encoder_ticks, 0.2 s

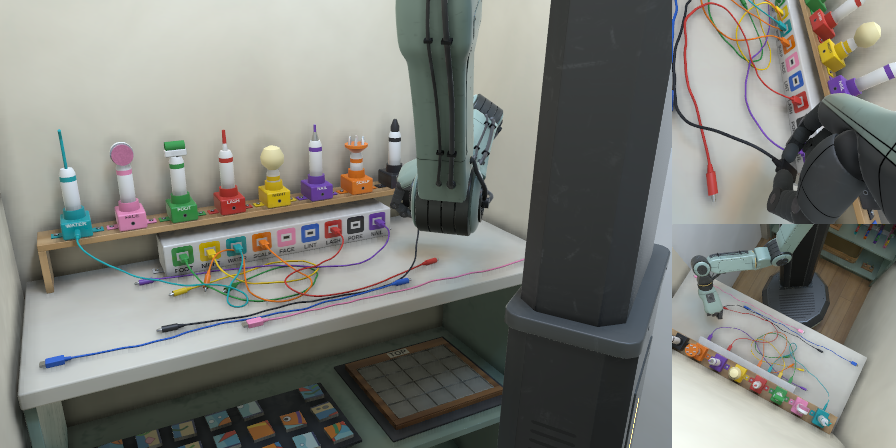R joints 77 16 91 36 -94 -94, 311 -484 94, 5 -28 -96, 95 31 -4, 3, tips 22 41 128, 25 72 130, 8 54 75, -13 52 67. Torso joints 805. Base. Camera -204 632 533, 52 -78 -35, -84 -55 -2
2924,2236,3080,2457,978,980,3,22,41,128,25,72,130,8,54,75,-13,52,67,805,0,0,2048

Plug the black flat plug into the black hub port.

2894,2277,3016,2482,931,890,0,26,66,114,29,48,115,8,54,75,-13,52,67,805,0,0,2048
